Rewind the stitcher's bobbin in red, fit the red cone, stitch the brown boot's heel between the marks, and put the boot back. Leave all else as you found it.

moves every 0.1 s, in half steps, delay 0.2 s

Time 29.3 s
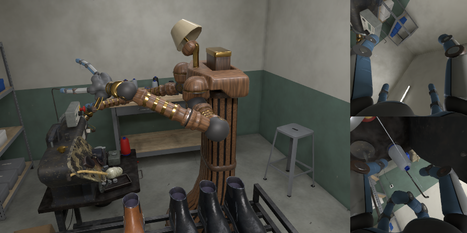C521 R295714699444567451449426456039t500415679i552500679m500474613r448500679e416664799 L388577561417500556444504418195t500610679i610500679m500390679r390500679e541622518

R484522487e488514460
R496506498e494506482
hold
hold
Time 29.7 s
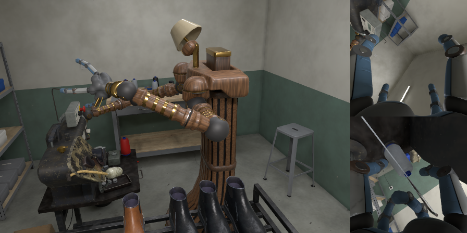C521 R287724693444567452449426457039t500415679i552500679m500474613r448500679e412668788 L388577561417500556444504418195t500610679i610500679m500390679r390500679e541622518

hold
hold
hold
R502498501
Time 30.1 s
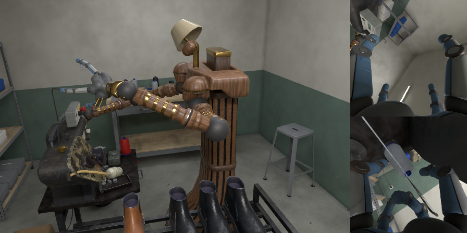C521 R287724693444567452449426457039t500415679i552500679m500474613r448500679e412667788 L388577561417500557444504418195t500610679i610500679m500390679r390500679e541622518

hold
R501498503
R501498503
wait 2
R489518489
R479540478
